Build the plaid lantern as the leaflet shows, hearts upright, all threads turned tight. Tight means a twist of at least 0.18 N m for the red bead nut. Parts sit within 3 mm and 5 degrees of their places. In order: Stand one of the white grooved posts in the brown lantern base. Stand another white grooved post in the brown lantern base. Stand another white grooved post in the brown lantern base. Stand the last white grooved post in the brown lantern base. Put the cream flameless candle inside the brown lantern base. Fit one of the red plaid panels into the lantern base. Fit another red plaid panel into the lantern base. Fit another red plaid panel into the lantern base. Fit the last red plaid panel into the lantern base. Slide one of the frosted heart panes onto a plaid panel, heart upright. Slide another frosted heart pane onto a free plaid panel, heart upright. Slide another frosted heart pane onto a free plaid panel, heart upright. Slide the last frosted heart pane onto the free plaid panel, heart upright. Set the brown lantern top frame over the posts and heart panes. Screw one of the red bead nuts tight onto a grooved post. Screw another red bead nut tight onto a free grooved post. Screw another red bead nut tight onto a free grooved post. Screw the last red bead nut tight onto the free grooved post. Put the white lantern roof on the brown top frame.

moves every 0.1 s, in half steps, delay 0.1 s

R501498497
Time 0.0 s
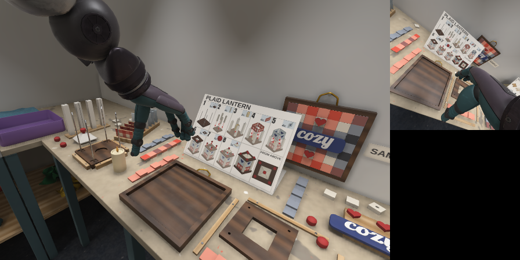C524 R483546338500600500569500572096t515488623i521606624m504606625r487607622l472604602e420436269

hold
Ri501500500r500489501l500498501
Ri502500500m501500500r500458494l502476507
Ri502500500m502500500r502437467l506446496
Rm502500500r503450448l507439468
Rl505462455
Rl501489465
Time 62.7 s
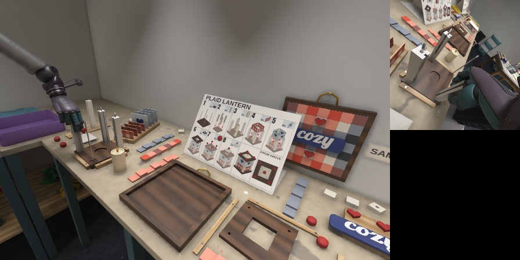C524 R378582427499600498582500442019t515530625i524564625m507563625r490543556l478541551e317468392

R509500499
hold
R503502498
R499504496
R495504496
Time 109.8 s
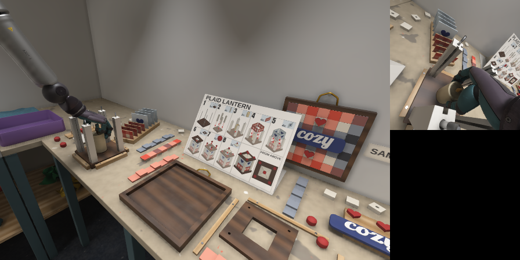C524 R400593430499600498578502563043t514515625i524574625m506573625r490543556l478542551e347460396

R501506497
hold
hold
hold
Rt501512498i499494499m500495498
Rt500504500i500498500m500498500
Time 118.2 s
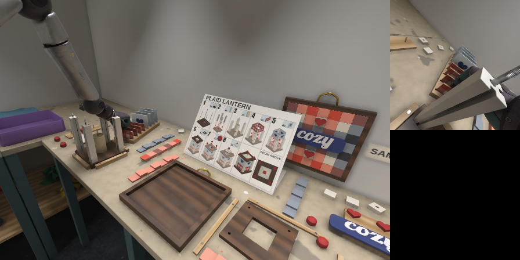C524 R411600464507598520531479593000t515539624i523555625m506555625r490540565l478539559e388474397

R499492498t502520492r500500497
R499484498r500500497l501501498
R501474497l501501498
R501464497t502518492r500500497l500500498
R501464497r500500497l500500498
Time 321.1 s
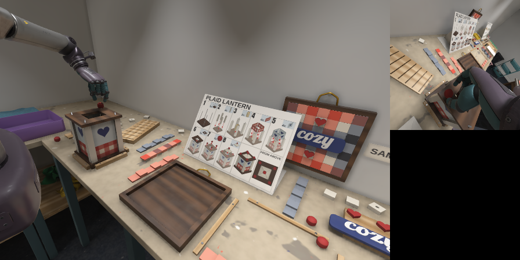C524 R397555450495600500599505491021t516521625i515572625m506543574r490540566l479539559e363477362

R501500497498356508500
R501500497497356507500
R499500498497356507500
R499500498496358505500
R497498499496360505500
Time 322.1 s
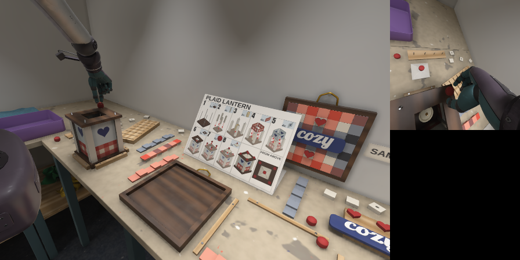C524 R397556450505598483480518596021t516521625i515572625m506543574r490540566l479539559e409451359

R496492498494358499500
R497494495495356496500
R498496494497356495500
R500498493497358495500
R502498492498358494500
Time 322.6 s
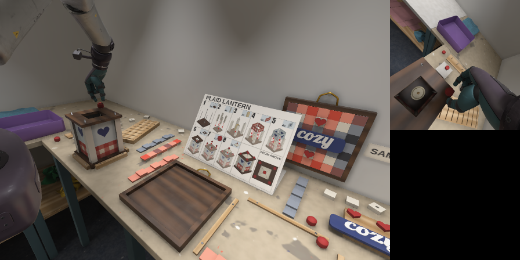C524 R396555450522597492409523535021t516521625i515572625m506543574r490540566l479539559e429463368

R503498491500358493500
R503498491502358492500
R503504491502370492500
R503514491503390493500
R502524492502420496500
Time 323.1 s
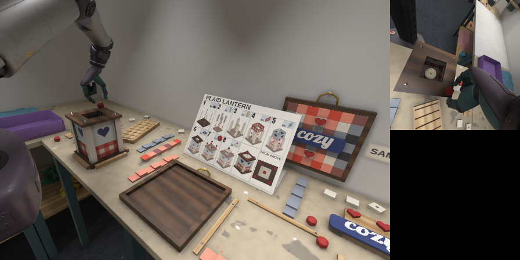C524 R397555450523596517422529445021t516521625i515572625m506543574r490540566l479539559e427475377

R501528494501454497500
R499526496
R501520497
R501512497500498500500
R501506497
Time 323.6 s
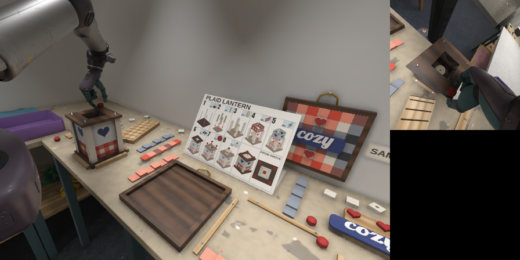C524 R397560450517595525447530421021t516521625i515572625m506543574r490540566l479539559e425479379

hold
hold
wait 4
R501500497502500499500t499506500i499496500
R499502496i500496500
Rt500506500i500496500
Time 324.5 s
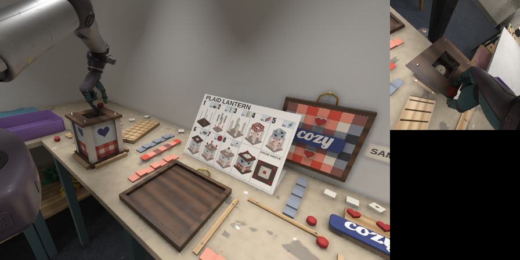C524 R397561450517595525447530421018t515524625i515570625m506543574r490540566l479539559e425480380

Rt500504500i500496500
R501500497t500501499i500496500
R499500498500504500500t500502499i499500500
R499500498500522500500t501517495i502486496m500500499r500500498l500500499
R497500499500548500500t503532488i504473489m500500497r500500497l500500497
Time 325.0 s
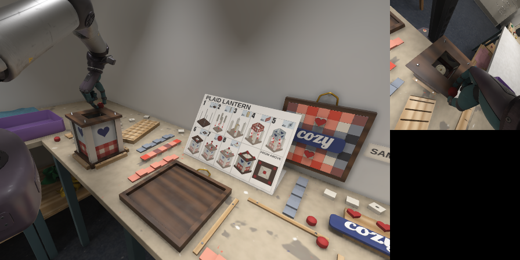C524 R397561450518595525446531422013t515527624i515567625m506543574r490540566l479539559e425480380

R497498499500584500500t505543479i507461480
R496498501502614499500t506541480i508463481m500500497r500500497l501500497
R495498503503634501500m500500497r500500497
R496498505503642501500t507537483i506468485m500500497r500500497l501501498
R499498506501644502500t506533486i505472488m500500497r500500497l500501498
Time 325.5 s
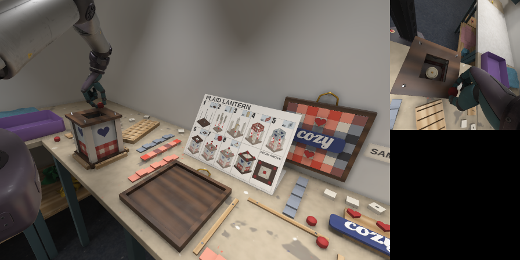C524 R397561450529595512413531462009t513530624i515564624m506543570r490540562l479539556e427475377

R502500506501646502500t506527490i504477491m500500497l500500498
R503500505501646502500t505523493i503482494m500500497r500501497l500500498
R505500504502646499500t505520494i502485495m500500497l500501498
R507500503502646499500t504518495i501487496m500501498r500501498e422446468
R508500502500644500500t504517495i501488496m500501498r499501498
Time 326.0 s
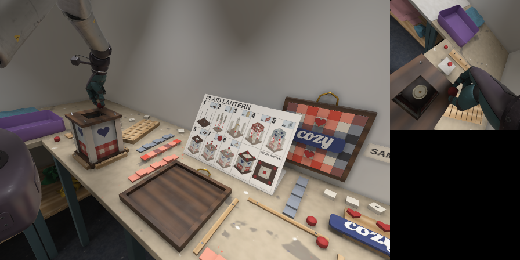C524 R396561450525595482422531554010t514529624i516564625m506543565r490541558l479540552e424464370

R509498499502644499500t505519494i502486495m500501499l500501499
R511498498502646499500t505522493i503482494m500501499r499501499
R509498496502646499500t505527490i504477492r500501499
R508498495502646499500t505532487i505472489
R507498493500646500500i504471488
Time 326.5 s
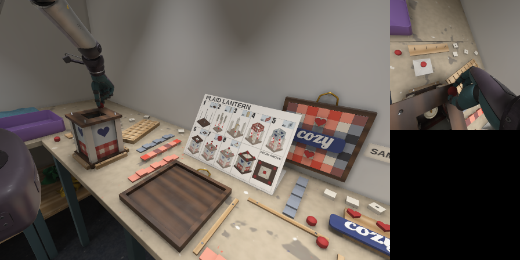C524 R397562450498595469505531595010t515530624i516565624m506545563r490542556l478542551e403457364

R507500493499646498500r500501500
R506500491499646498500t504530488i505474490
R503500491499644498500t504528489i501476490
R502500489499644498500t506527490i498478491e428562518
R502500489499646498500t509526490
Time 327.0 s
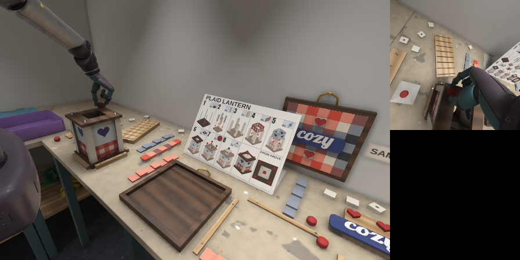C524 R397561450472595486583532546009t512530624i521563625m506545563r490543556l478542551e383462364

R498502487497646499500t507523492i503483494
R496502486497646499500t505520494i502487496
R495502489497646499500t504517495i502489497
R493502490496646501500t503514496i501490497
R493502490497644502500t503512496i501491497
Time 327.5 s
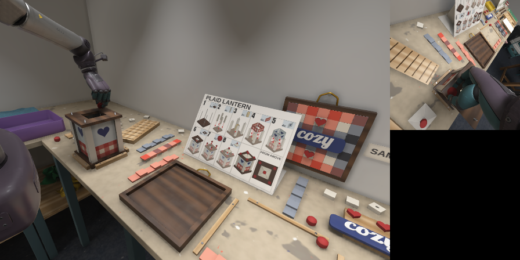C524 R397561450473595517583532453009t516530624i515564625m506545563r490543556l478542551e376474369

R493502493497640502500t503511497i501491498
R493502493498622501500t503514496i502487496
R494502494498598501500t503521493i503481493
R497502495498562501500i503480493
Rt504522492i504479493
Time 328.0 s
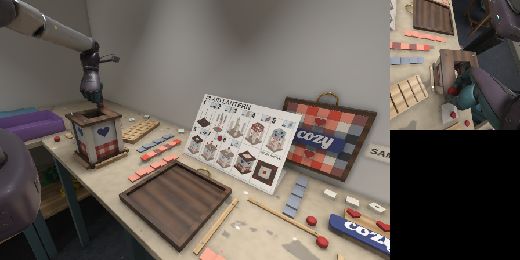C524 R397561450497595532513532406009t516531624i515564625m506545563r490543556l478542551e380481375

Rt504523492
Ri504479492
hold
Rt503521493i502481493
Rt501511497i500490497
Rt500501500i500500501
Rt500498500i501502500
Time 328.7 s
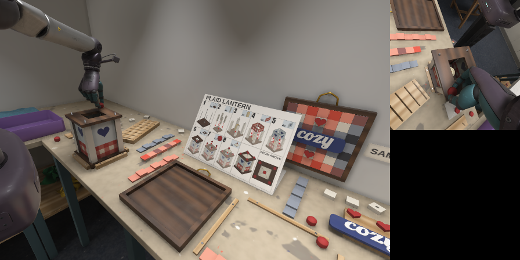C524 R397561450501595532500532405009t515531624i516564625m506545563r490543556l478542551e381481375

Rt501496500i501504500
Rt501492500i501506500m500499503r500499502l500499501
Rt500492500i499507500m500499506r500500504l501497503
R497498495t500495500i499503500r500499504l500498505
Rt499499500i498503500m500500506r500497504
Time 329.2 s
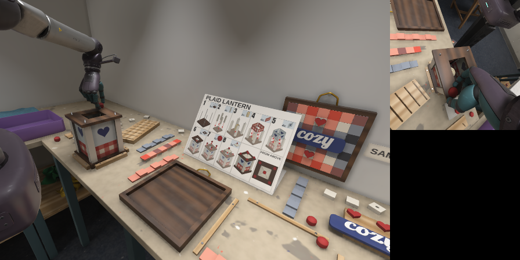C524 R397561450500595531500531405020t516522624i516571625m506544567r490543559l479539553e382482376

R498494497m500500506r500498504l500500502
R498484497r500499505l501500502
R501472497500488500500i499502501
R502464496500464500500i500499500m500500501l501500502
R505466497500430500500l500500502
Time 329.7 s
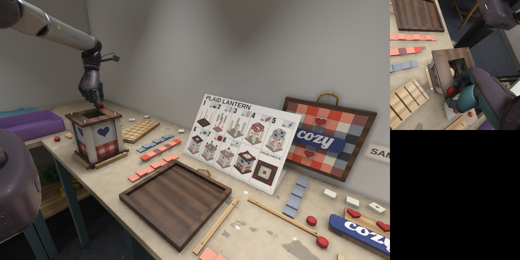C524 R397559450499595531503531405022t515522624i515574626m506544573r490540565l479539557e382481375

R506478498500396500500e477480479
R507488500500370500500e471474474
R507496503499356498500l500500501
R505496504499350498500
R504498502498350497500
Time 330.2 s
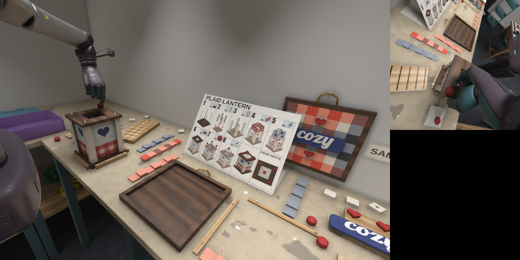C524 R397556450477595521569531434021t515522624i515572625m506544574r490540566l478539559e378475371

R502498503499350496500
R501498504501348497500
R499498506501348497500
R498498504502348499500
R497498502503350498500
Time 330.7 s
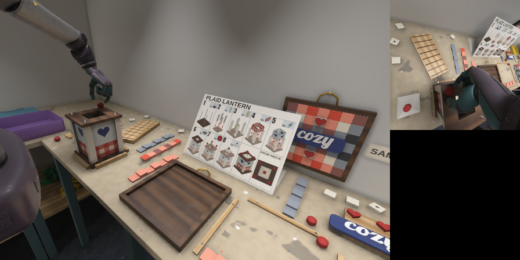C524 R397556450471595491591530527021t515522624i515572625m506544574r490540566l478539560e379465363

R494496502503350498500
R494496502504348499500
R493496500504348499500
R493496500503348501500
R493496497503350501500
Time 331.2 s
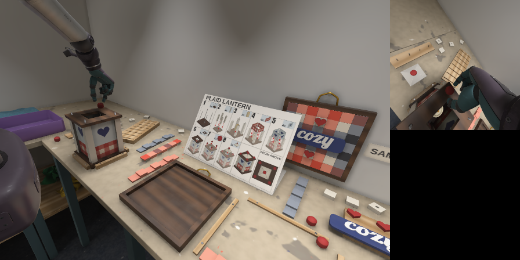C524 R397556450497595470511530595021t515522624i515572625m506544574r490540566l478539560e401454361

R493496497504350502500
R495496496502350503500e612532529
R494496494502350503500
R496496493501348504500
R497496492501348504500
